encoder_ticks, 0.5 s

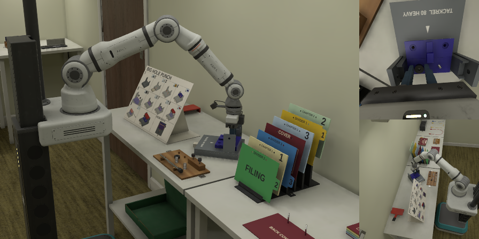R joints 25 59 79 0 42 16, 641 -268 70, 1 0 -100, 66 75 0, 28. Torso joints 602. Base. Camera -389 -1879 850, 41 85 -34, 90 -43 0
2331,2723,2945,2049,2521,2234,28,602,0,0,2048

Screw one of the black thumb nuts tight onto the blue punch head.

2331,2725,2941,2048,2524,1531,28,602,0,0,2048
